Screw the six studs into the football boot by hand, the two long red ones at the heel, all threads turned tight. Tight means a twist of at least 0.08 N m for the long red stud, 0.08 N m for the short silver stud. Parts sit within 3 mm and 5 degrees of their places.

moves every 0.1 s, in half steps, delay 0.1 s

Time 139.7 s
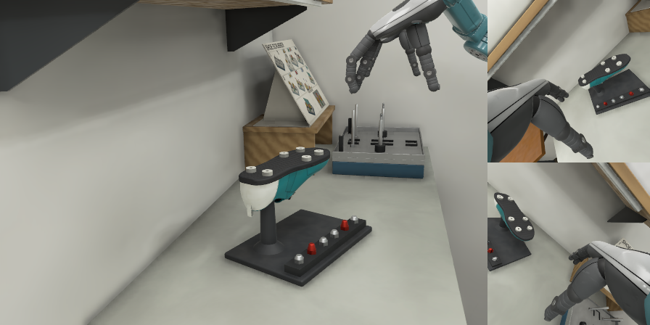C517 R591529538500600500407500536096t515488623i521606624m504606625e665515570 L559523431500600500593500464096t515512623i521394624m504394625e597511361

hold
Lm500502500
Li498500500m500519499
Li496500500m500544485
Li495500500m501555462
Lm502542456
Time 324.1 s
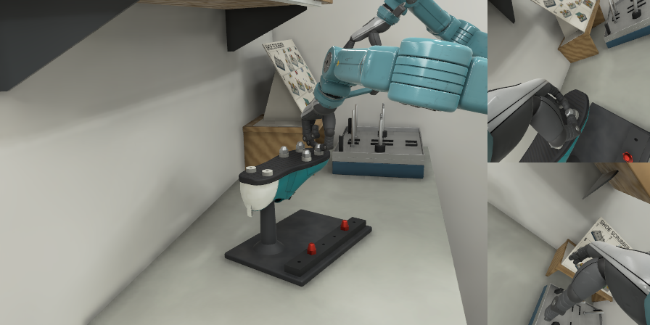C517 R584529581500600500412500547096t515488623i521606624m504606625e661515603 L540568501500600500541500409005t518468607i518440608m507456563e564518409

L499502504500592500500t500501500i500499500
L498502502500538500500
L500500500500464500500t500503500i500498500
L502498498500418500500t499503500i499497500
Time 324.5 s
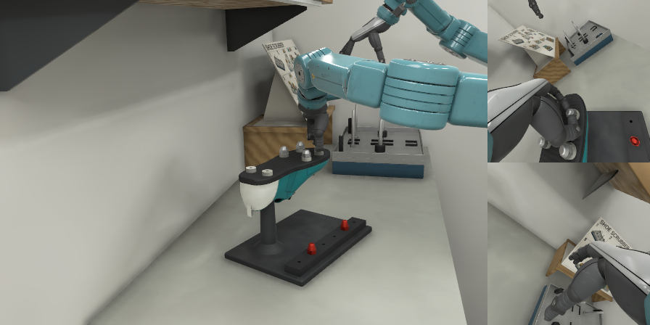C517 R584529581500600500412500547096t515488623i521606624m504606625e661515603 L539568502500600500502500400007t519469607i518439608m507456563e561524411

L502496498500408500500t499506501i499494500m500501502
L500498498500404500500t499504500i499494500m500501506
L500500500500400500500e495484529
L502500500500394500500t499500499m500500506
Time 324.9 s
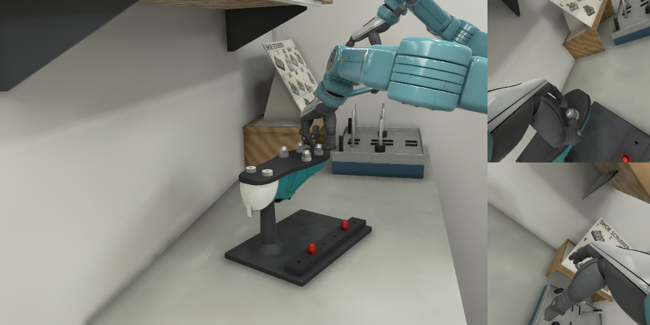C517 R584529581500600500412500547096t515488623i521606624m504606625e661515603 L540568501500600499563499422015t518475607i517433608m507457566e563518409

L500500500500388500500m500500506
L500502500500384500500t500497500i500502500m500500506
L502502500500384500500t500495500i500505500e497476604
L504504499500384500500
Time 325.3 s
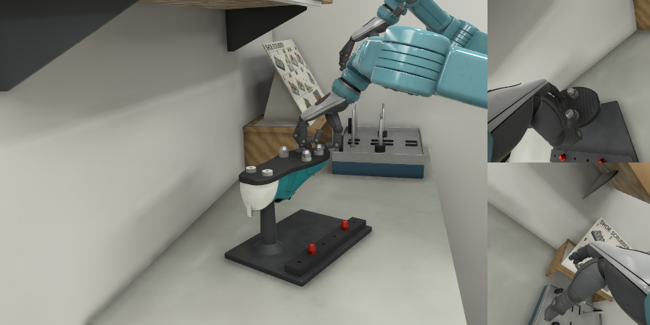C517 R584529581500600500412500547096t515488623i521606624m504606625e661515603 L540568501501600500600499490013t517473606i517433608m507457574e562514423

L504502499498396500500i500505500e508486596
L502504500498418500500t500498500i500504500
L500500500498476500500e507490525
L500502500500538500500t501500500i500501500
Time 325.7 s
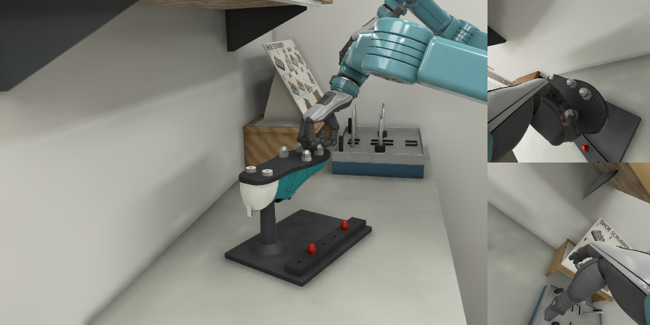C517 R584529581500600500412500547096t515488623i521606624m504606625e661515603 L540569501500600500585500553007t517469606i518439608m507457575e563512441

L498500498500584500500t500500499i500502499m500500499
L498500498500606500500t500498498i501504498m500500497e494510405
L498500500500614500500t500496498i501505497
L498500500502616500500m500500497e504526400
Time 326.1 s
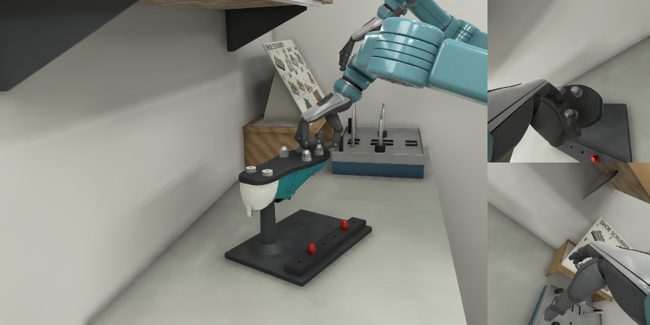C517 R584529581500600500412500547096t515488623i521606624m504606625e661515603 L540569501500600499600500495006t518469606i518439608m507457573e562512429

L498500502502614498500t500495498i501506498m500500497
L498500502502610500500m500500497
L496500503502604500500m500500497
L496500503502598500500m500500497
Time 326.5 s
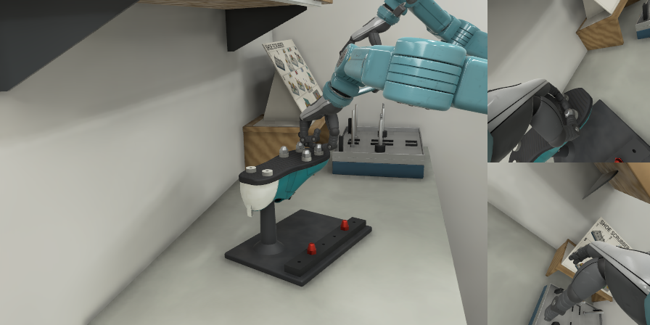C517 R584529581500600500412500547096t515488623i521606624m504606625e662515603 L540569501500600500566499425005t517469606i518440608m507457569e563518411

L496500503500596500500t500497498i500504498m500500499e495524497
L496500503500596500500t500499499i500501499m500500501
L498500502502574500500t500501500i500499500m500500502
L498498502502506500500t499502500i500498500
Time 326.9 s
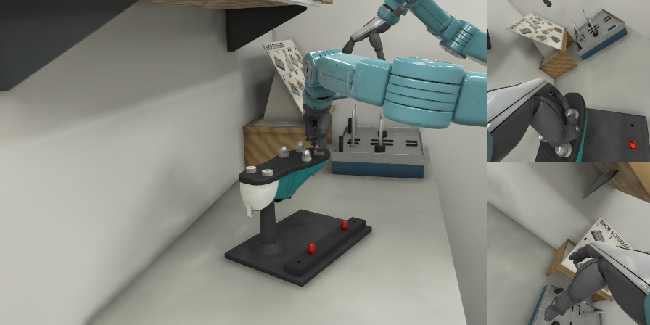C517 R584529581500600500412500547096t515488623i521606624m504606625e661515603 L540569502500600499505499400005t518469607i518440608m507457568e562524410

L500498500500440500500t499503500i500497500
L502496498500410500500t499503500i500497500
L502496498500406500500t499505500i499494500m500500501e510456500
L500498498500402500500t499503500m500500503e502468520
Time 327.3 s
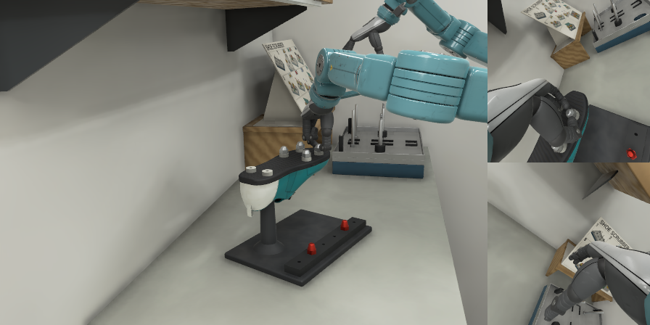C517 R584529581500600500412500547096t515488623i521606624m504606625e661515603 L540568501500600500542500409011t517472607i518436608m507457569e563522408

L500500500500396500500t500501500m500500504
L502502500500390500500
L500500500500386500500m500500502
L502502500500384500500t501495500i501505500
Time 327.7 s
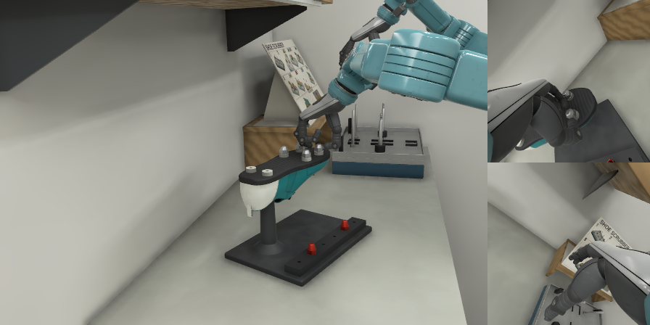C517 R584529581500600500412500547096t515488623i521606624m504606625e661515603 L540568501500600500593500462015t517474607i517432608m507457573e562515416

L502504500500382500500
L504504499498390500500e505486605
L504504501498406500500t500502500i500500499e515476593
L502502502498448500500t500500499i500501499e520464551
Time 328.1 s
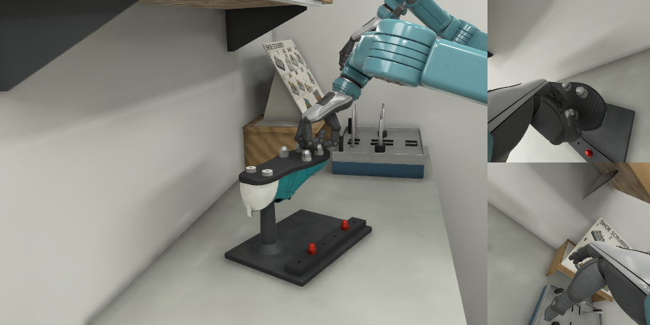C517 R584529581500600500412500547096t515488623i521606624m504606625e661515603 L540568501500600500592500540008t518470607i518437608m507457574e562512436

L500500500500508500500t500497498i500504498m500500497e512470498
L498498498500558500500t500495498i501505499e501484449
L499502496500590498500t500497500i500502501m499500501
L498502498500604498500t499500500i500499501
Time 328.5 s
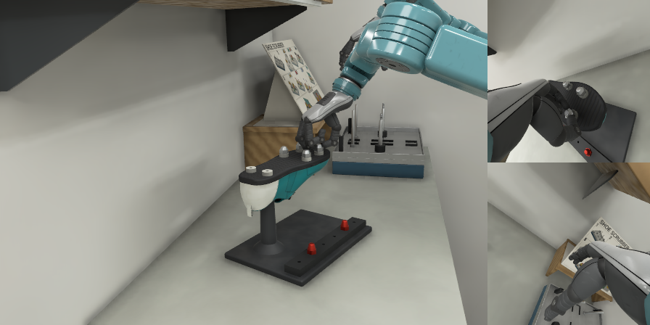C517 R584529581500600500412500547096t515488623i521606624m504606625e661515603 L540569501500600500596500528006t518469606i518439607m507457571e564507438

L498502500500608500500t500498499i500501499m500500501
L498502500502600500500t500495498i501504498m500500497
L496500501502586500500
L496498501t500498499i500502499m500500499
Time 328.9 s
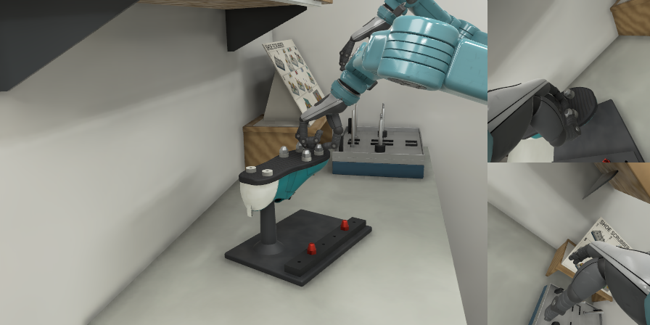C517 R584529581500600500412500547096t515488623i521606624m504606625e661515603 L540569501500600500591500458006t518469606i518438607m506457571e563511419

L498498498500488500500t500501500i500499500m500500503e501494504
L500498500500438500500t500502500m500500502
L500500502500410500500t499503500i499497501m500500502e498472578
L500502502500398500500t499503500i499497501
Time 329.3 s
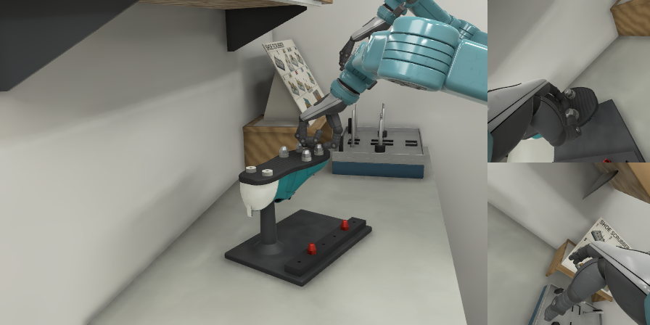C517 R584529581500600500412500547096t515488623i521606624m504606625e661515603 L540568501500600500596500472007t518470606i518438607m506457573e563512419

L502502500500394500500t499503500i499496500e504482599
L504502499500400500500t500499500i500501500m500499501
L504500499498416500500t500496499i500504499m500499500e510492577
L502500502498442500500t501494498i501506498m500500497
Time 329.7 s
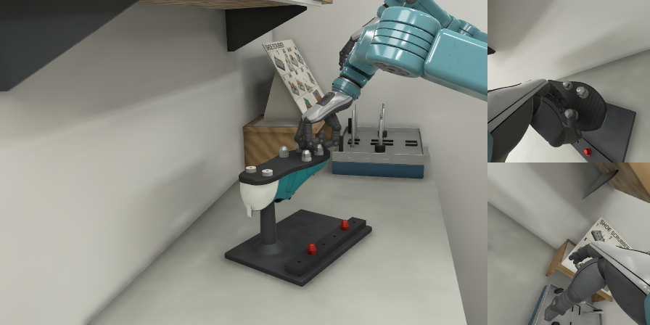C517 R584529581500600500412500547096t515488623i521606624m504606625e661515603 L540569501501600501590499543011t517472606i518435607m506457574e564508437

L500500502498472502500t500496500i500503500m500500501
Lt500497501
L500500498500500500500t500501501m500500502
Lt500499499i500503499m500500498
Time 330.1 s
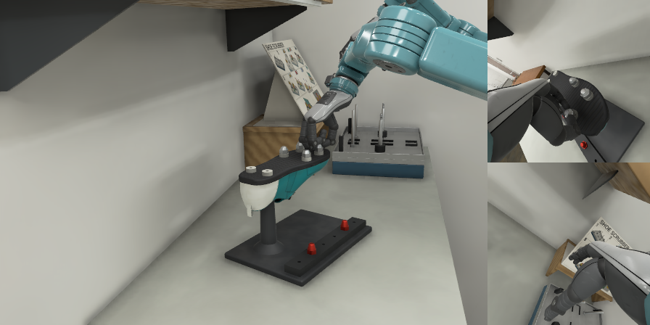C517 R584529581500600500412500547096t515488623i521606624m504606625e661515603 L540568501500600500581501559005t518468606i518439607m506457574e565508445

L500502500500506500500t500496497i501505497m500500497
L500502500500532500500t500494497i501506497m500500497e499492474
L498502498500562500500t500493497i501508497m500500497
L498502498500576500500t501492497m500500497
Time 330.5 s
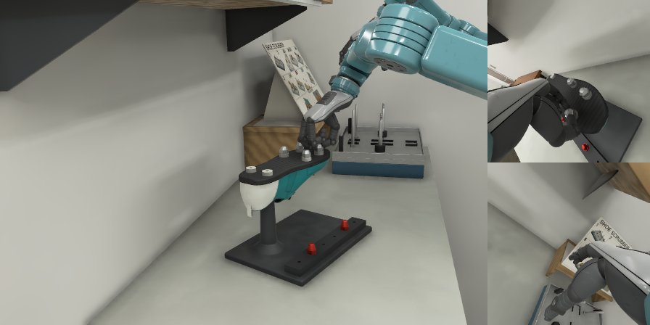C517 R584529581500600500412500547096t515488623i521606624m504606625e661515603 L540568501500600500589500546005t518468606i518439607m506457571e565507443

L498502498500580498500i502509496m500500497
L498502498500580498500t501491496i502509496m500500497e498506423
L496502499500578500500
L498502498500572500500t500490495i501510495m500499498
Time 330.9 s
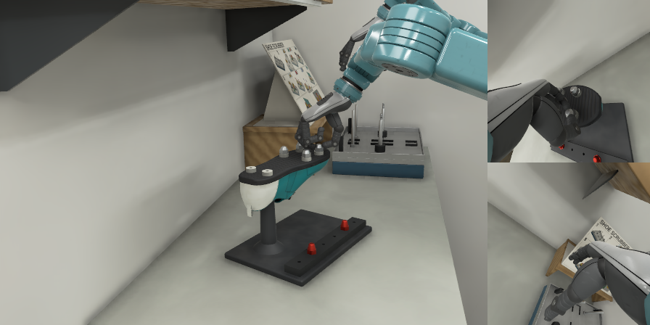C517 R584529581500600500412500547096t515488623i521606624m504606625e661515603 L540568501500600500600500492005t519468606i519440607m506457567e564508428

L496502501500564500500
L496502501500556500500t499488494i502511494m500499498
L498502500502550500500
L498504500502546500500e504512467
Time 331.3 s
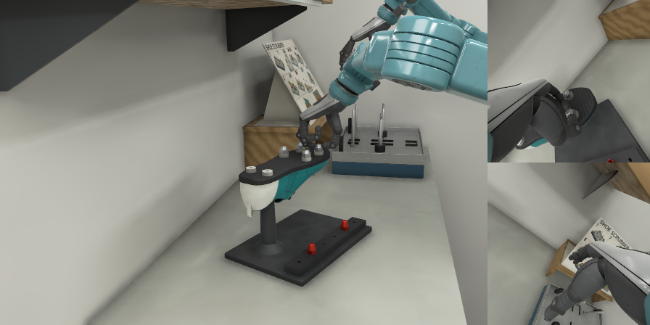C517 R584529581500600500412500547096t515488623i521606624m504606625e661515603 L540568501500600500587500450005t519468606i518440608m506456565e564512416

L496502501500540500500m500500498
L498502500500534500500
L498504500500528500500
Lt496489494
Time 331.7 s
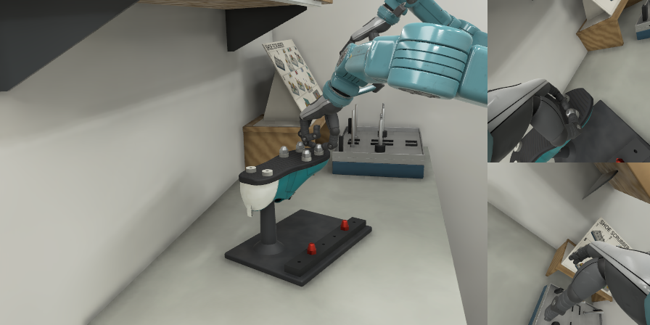C517 R584529581500600500412500547096t515488623i521606624m504606625e661515603 L540568501500600500571500429006t521468607i518439608m506455563e564514411

L498504500500506500500
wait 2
Lt497492496i502509496
Lt499497499i501503499
Lt500501500i500499500
Lt500502500
Lt500502500i500497500
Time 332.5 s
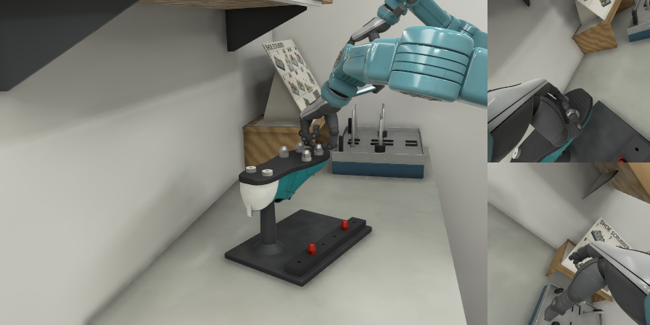C517 R584529581500600500412500547096t515488623i521606624m504606625e661515603 L539568501499600501567501426006t522469607i518439608m506456563e564515410

L500502500t500503501i500497500
Lt499506501i499494500m500500502
Lt497504500m500501506
Lt496502499
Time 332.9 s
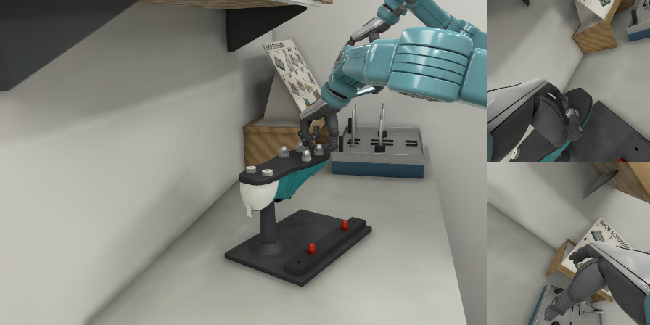C517 R584529581500600500412500547096t515488623i521606624m504606625e661515603 L539569501500600500567500426012t522473607i518435608m506456563e564515410

Lm500500506
Li500498500m500500506
Lt499500500
Li499497500m500500503
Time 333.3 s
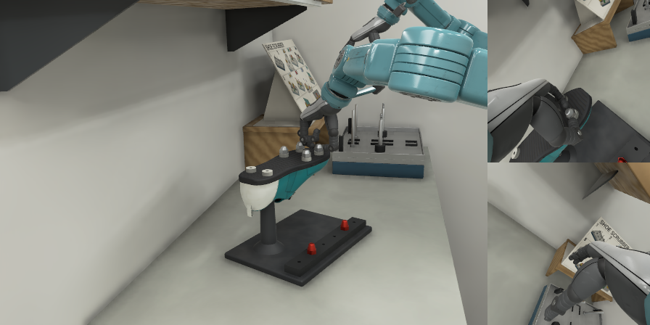C517 R584529581500600500412500547096t515488623i521606624m504606625e661515603 L540569501500600500567500426014t518475606i517433608m506456571e564515410

Lt499500500
Lm500500501
hold
L498496500t500499500i500499500
L498486500i500499501
L500472498500500498500t499503500i499494500
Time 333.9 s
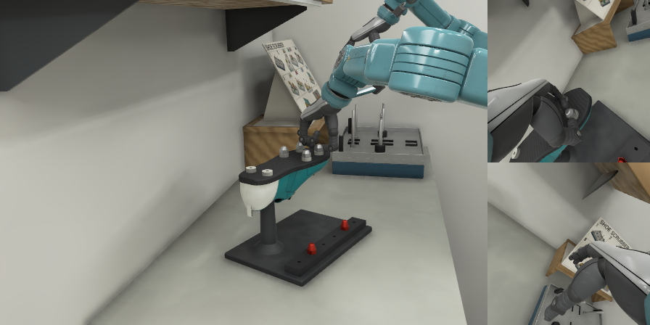C517 R584529581500600500412500547096t515488623i521606624m504606625e661515603 L540568501500600500567501426015t517474606i517432607m506457574e564515410

L503460495i499496500
L507460474500498500500
L514474444500492500500
L521490419500484500500t500501500
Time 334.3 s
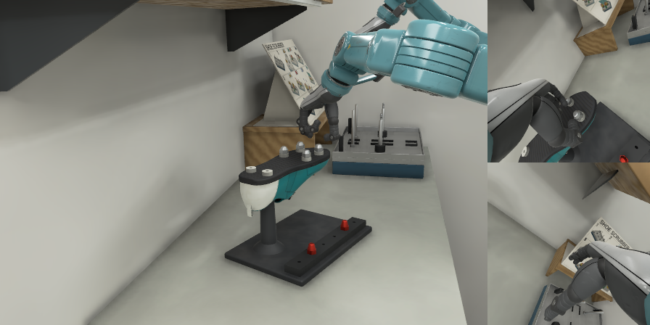C517 R584529581500600500412500547096t515488623i521606624m504606625e661515603 L540561499500600500567500426020t516477606i517428608m506457574e565513408

L524498402500480500500e537512418
L519510397498476500500
L511528398498472498500
L496552411498470498500
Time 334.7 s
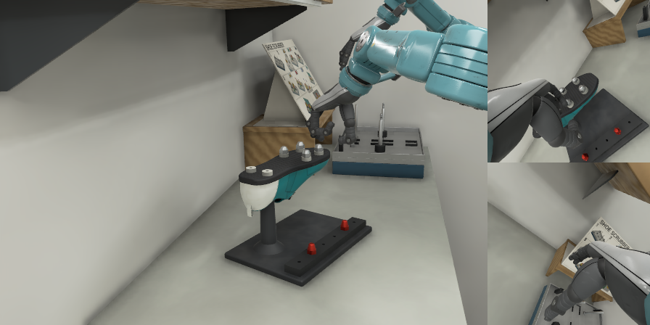C517 R584529581500600500412500547096t515488623i521606624m504606625e662514603 L544561480499600501577501436020t516478606i517428608m506457574e573516391

L479574431500468498500
L468588447500468500500t500497500i500502500
L463596456498466500500t500496499i500504499m500500499
L461598465498468500500t500498500i500502500m499500500
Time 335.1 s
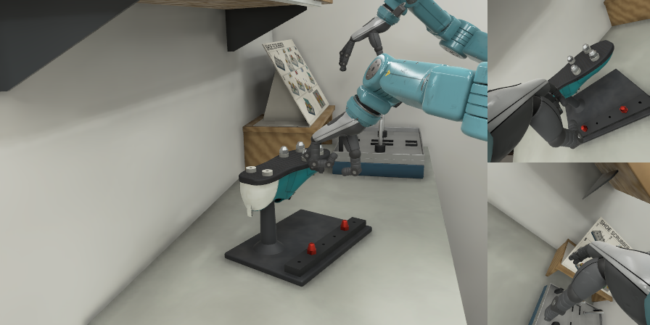C517 R584529581500600500412500547096t515488623i521606624m504606625e662515603 L541574465500600501589500455020t516477606i517428608m506457574e578525381

L460598473500470500500t500499500i500502500m499500500e486518513
L464594482500472500500t501494499i501507498m500500498
L472582493500474500500t501500500i500501500m501500500
L480562502500476502500t501496499i501505499m501500499
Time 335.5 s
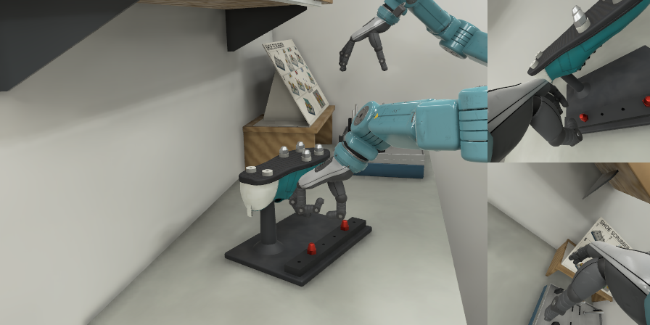C517 R584529581500600500412500547096t515488623i521606624m504606625e661515603 L533595459501600500597499476014t517474606i517432607m506457573e575530383

L489540504500482502500t500502501i500498501m500500502
L494520503500488500500
L498508502500494500500
hold
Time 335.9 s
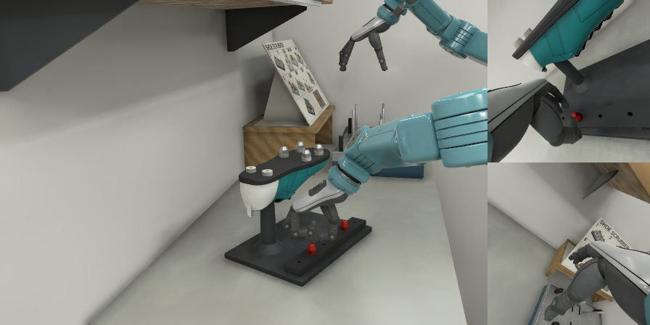C517 R584529581500600500412500547096t515488623i521606624m504606625e661515603 L530604459500600500599500489013t517473606i518434607m506457574e571532388

hold
hold
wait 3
L500508500
L500518498
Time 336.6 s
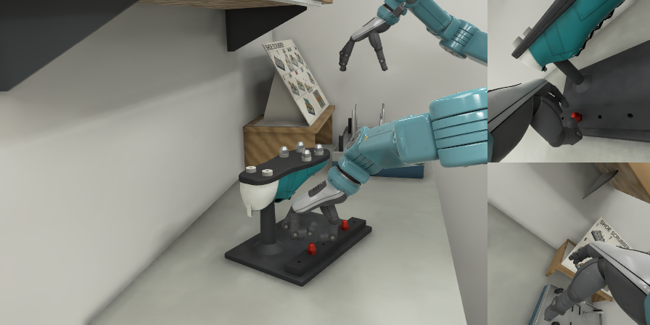C517 R584529581500600500412500547096t515488623i521606624m504606625e661515603 L530605459500600500599500490014t517474606i518433607m506457575e571532388

L500526498
L500528500
L500524500
L500516500e495496507
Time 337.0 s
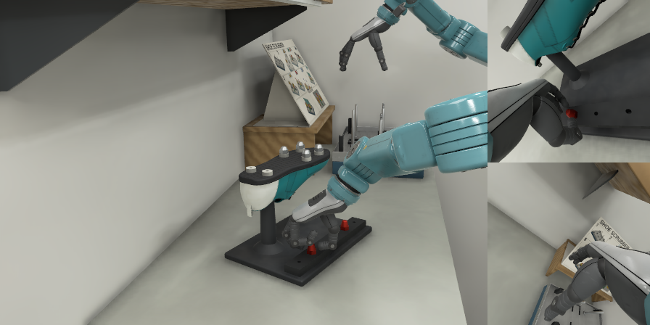C517 R584529581500600500412500547096t515488623i521606624m504606625e661515603 L530610459500600500599500490014t517474606i518433607m506457575e570534389

L500508500e497494505
Le498496502
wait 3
Lt500495500i500504501
hold
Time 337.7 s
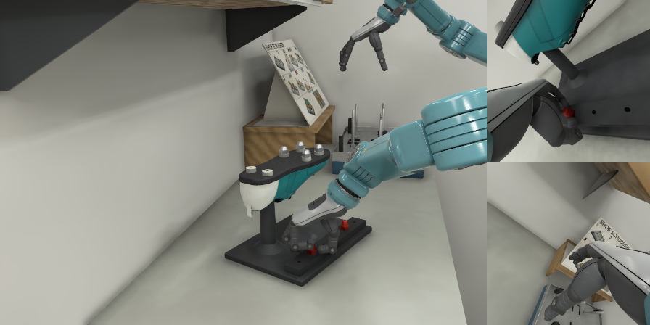C517 R584529581500600500412500547096t515488623i521606624m504606625e661515603 L530611459500600500599500490014t517474606i518433607m506457575e570534390

Li500505500
Li500505500
Li501505500
Lt500498500i500503500
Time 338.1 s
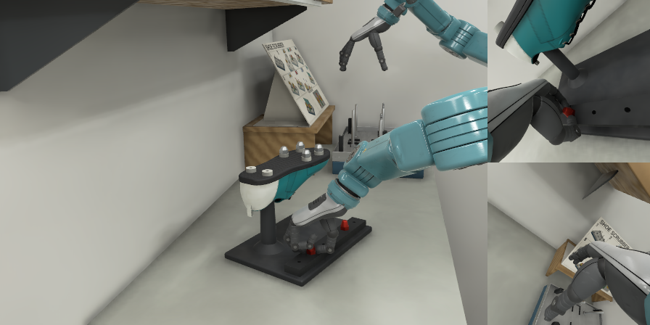C517 R584529581500600500412500547096t515488623i521606624m504606625e661515603 L530611459500600500599500490007t517469607i518438608m506457575e570534390

Lt500501499i500501499m500500499
Lt501498498i501503498m500500497
Lt501497497i501505497
Lt501497498i501503498m500500497
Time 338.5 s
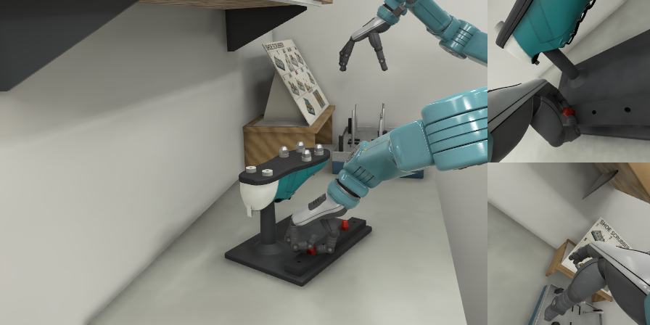C517 R584529581500600500412500547096t515488623i521606624m504606625e661515603 L530611459500600500599500490006t517469606i518439607m506457573e570534390

Lt500496499i500505498m500500497
Li501506498m500500497
Lm500500497
Lm500500497
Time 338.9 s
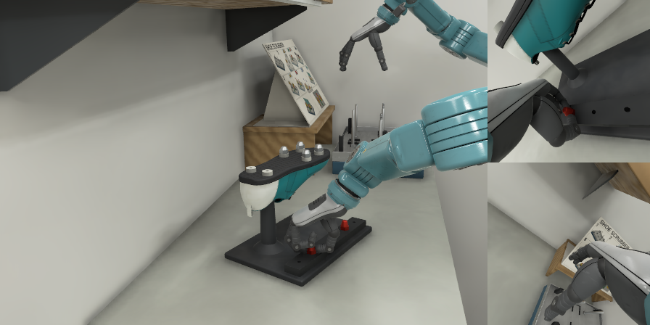C517 R584529581500600500412500547096t515488623i521606624m504606625e661515603 L530611459500600500599500490005t518468606i518439608m506457569e570534390

Lm500500497
Lt500496498m500500497
L500496500m500500497
L500488500
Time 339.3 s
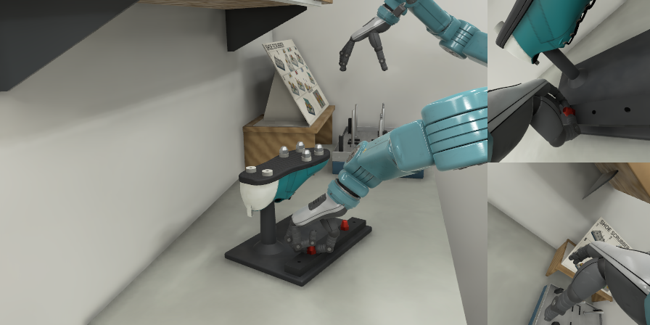C517 R584529581500600500412500547096t515488623i521606624m504606625e661515603 L530611459500600500599500490005t518468606i518439608m506457566e570534390

L500472500500496500500
L502456498500492500500m500499499
L506440491500486500500
L511424484500478500500
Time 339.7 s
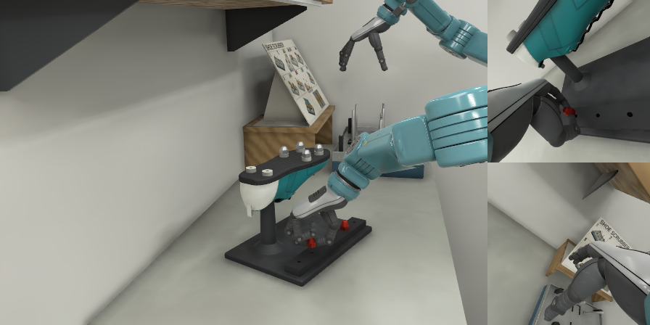C517 R584529581500600500412500547096t515488623i521606624m504606625e661515603 L530606459500600500600500492005t518468606i518439608m506456564e570532389

L513408481500470500500
L510396480498466500500
L505388483498462498500e502456510
L500386488500458498500e496448521
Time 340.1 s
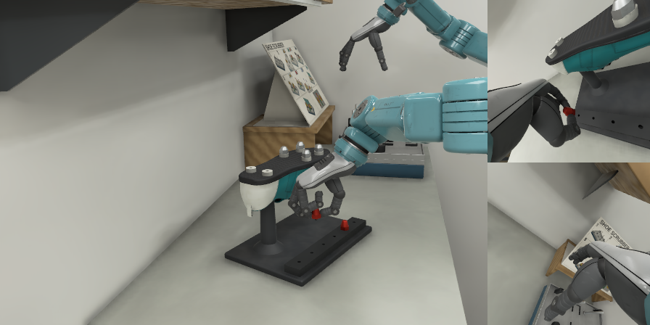C517 R584529581500600500412500547096t515488623i521606624m504606625e661515603 L532588455499600500599501512005t518468606i518439608m506456563e573528387

L487390498500456500500e489446537
L471400509498454500500e480446555
L445430531498454498500e469450583
L422462553500456498500
